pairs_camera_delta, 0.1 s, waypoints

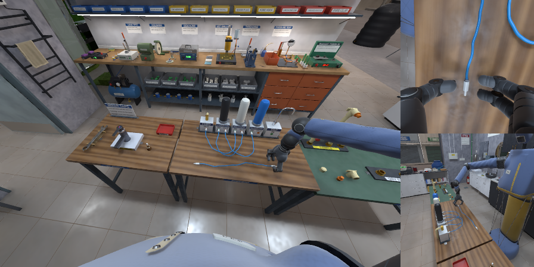R 497 212 924, 0 68 74, 5 -74 68, 40, tips 0 -32 159, 15 30 160, -15 31 160. Base. Camera 858, -1 -68 -74

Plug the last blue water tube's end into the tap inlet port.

position x=-2 y=+4 z=+4 rotation rx=+0.0 ry=+0.0 rz=-0.1 grip=-7 thumb thumb_x=+0 thumb_y=+5 thumb_z=+0 index index_x=+0 index_y=-5 index_z=+0 middle middle_x=+0 middle_y=-5 middle_z=+0 | base forward=+0 left=+1 turn_left=+0.0
